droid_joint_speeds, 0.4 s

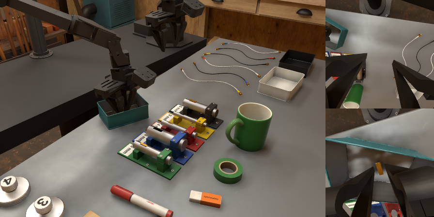R joints 56 33 85 -5 59 52, 347 -70 19, 10 1 -99, -12 99 0, 21. L joints 52 18 81 -4 81 51, 348 127 157, 6 4 -100, 3 100 4, 50. Camera 885 -531 476, -55 64 -54, 76 65 1

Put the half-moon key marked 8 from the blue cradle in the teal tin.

[0.00, -0.04, -0.01, 0.01, 0.06, 0.00, 0.68, 0.00, 0.00, 0.00, 0.00, 0.00, 0.00, 0.24]
